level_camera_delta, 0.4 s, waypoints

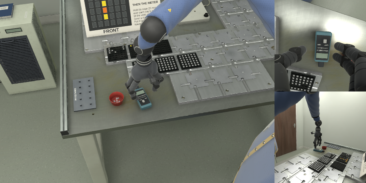R 1 969 794, 0 100 0, -93 0 -38, 68, tips 0 -46 177, 15 44 178, -15 44 178. Base. Camera 1046, -3 77 63, 100 3 0

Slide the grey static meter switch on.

R509524505500501500501t500500500i500500500m500500500 B500500500
